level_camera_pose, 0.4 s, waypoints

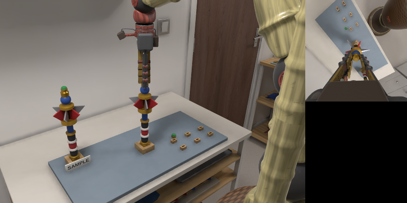R -26 362 908, 0 100 0, 9 0 -100, 26. Base. Camera 1471, 0 44 90, 100 -1 0
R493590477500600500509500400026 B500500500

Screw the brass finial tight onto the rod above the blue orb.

R493591477500600500509500400036
